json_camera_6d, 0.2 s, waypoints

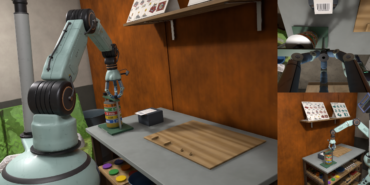R -129 18 1442, 12 97 19, 1 19 -98, 22, tips 0 -19 145, 17 9 146, -16 9 145. Base. Camera 498, -12 -97 -19
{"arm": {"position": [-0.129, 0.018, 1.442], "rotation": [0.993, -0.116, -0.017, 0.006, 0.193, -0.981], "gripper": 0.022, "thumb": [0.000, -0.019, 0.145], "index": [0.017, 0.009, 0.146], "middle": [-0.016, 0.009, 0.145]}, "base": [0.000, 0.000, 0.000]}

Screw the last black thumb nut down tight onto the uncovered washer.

{"arm": {"position": [-0.129, 0.016, 1.442], "rotation": [0.905, -0.186, 0.384, 0.409, 0.128, -0.903], "gripper": 0.028, "thumb": [0.000, -0.023, 0.145], "index": [0.020, 0.011, 0.146], "middle": [-0.019, 0.011, 0.145]}, "base": [-0.001, 0.000, 0.000]}
